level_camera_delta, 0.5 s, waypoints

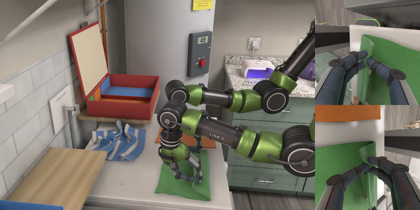R 147 579 860, 60 80 -8, 79 -60 -10, 0, tips 0 -5 142, 12 8 145, -12 8 145. L 124 578 693, 59 80 -8, -79 60 11, 0, tips 0 5 145, 12 -8 147, -12 -7 147. Base. Camera 628, 0 42 91, 100 -1 0

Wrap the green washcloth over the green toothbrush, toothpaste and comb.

R499502500500500498500t500507497i500492497m500491496 L500502500499500498501t500485492i500514494m500514493 B500500500
